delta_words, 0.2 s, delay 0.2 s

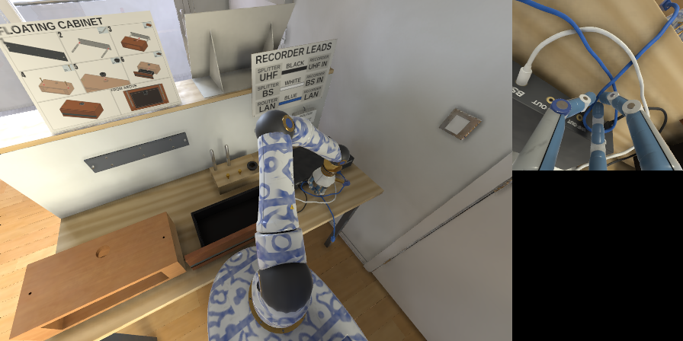R 274 740 544, -7 99 14, -80 3 -60, 7, tips 0 -12 149, 10 6 149, -9 6 149. Base. Camera 1567, 0 75 66, 100 0 0

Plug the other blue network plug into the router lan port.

R right 0 close 4t500518491i479487486m520488486 B500500500
